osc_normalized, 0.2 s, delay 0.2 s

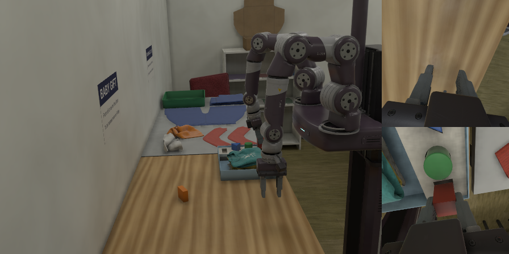R 239 -381 90, -22 0 -98, -1 -100 1, 35. L 297 233 109, 0 1 -100, -100 1 0, 43. Base. Camera 521 1456 734, 3 -96 -29, -100 -2 -5

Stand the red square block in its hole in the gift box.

[-0.001, -0.003, -0.023, 0.000, 0.000, 0.000, 0.33, 0.000, 0.000, 0.000, 0.000, 0.000, 0.000, 0.09, 0.000, 0.000, 0.000]
